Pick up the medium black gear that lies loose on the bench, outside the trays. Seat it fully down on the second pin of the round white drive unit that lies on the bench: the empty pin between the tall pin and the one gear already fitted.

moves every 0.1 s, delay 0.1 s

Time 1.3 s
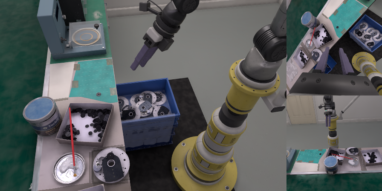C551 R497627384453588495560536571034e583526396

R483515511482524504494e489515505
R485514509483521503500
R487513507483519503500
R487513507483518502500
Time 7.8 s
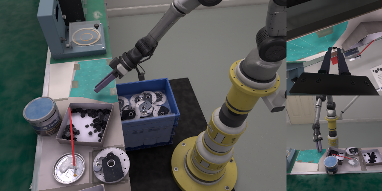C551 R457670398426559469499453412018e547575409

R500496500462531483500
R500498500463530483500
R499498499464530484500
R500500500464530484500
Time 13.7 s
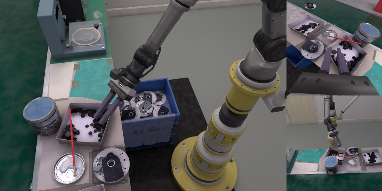C551 R467656350442561446432500573018e542556391

R510513457501495499500
R508515464501496499500e495509477
R507517472
R505517481
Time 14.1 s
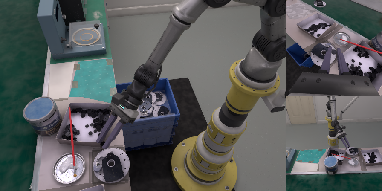C551 R471662333447563443427500568018e541560381

R503515489
R501512496
R500507499
hold
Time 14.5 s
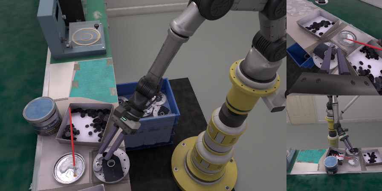C551 R472668329447563443427500568018e539565376

hold
R500500500
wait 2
R500500498
R501501497
R501502499
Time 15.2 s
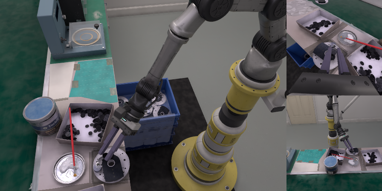C551 R472669328447563443427500568018e539566376

R500503500
R499503500
R500503500
hold
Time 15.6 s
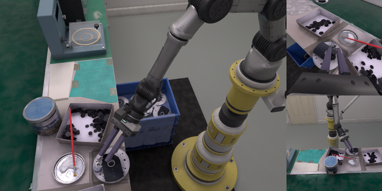C551 R472670328447563443427500568018e538567376

hold
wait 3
R500501500
R500502500
R500502500
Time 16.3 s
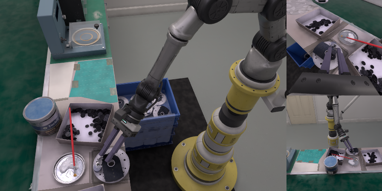C551 R472670328447563443427500568018e538567376

R500502500
R500502500
hold
R500501500
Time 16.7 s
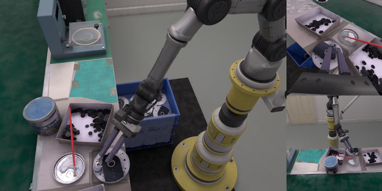C551 R472671328447563443427500568018e538568376

R499502500
hold
hold
hold
R500501500500500500510
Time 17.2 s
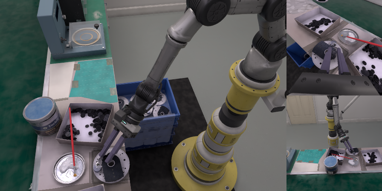C551 R472672328447563443427500568018e538568375

R500501500500500500508
hold
hold
R500497500
R500493500
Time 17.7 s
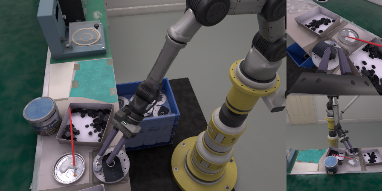C551 R472672328447563443427500568026e538568375

R501487501500500500515
R502479502
R504472505500500500534
R507466508
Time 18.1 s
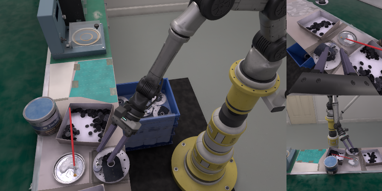C551 R473666328447563443427500568041e540564377

R510465510500500500526
R512468512
R511475512
R508482510
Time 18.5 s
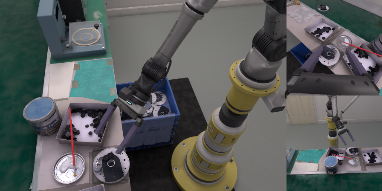C551 R476653332447563443427500568080e549551381

R505490506
hold
hold
hold
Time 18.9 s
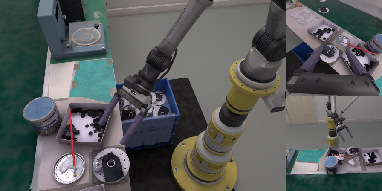C551 R479646336447563443427500568080e552547384

R500500500
hold
hold
hold
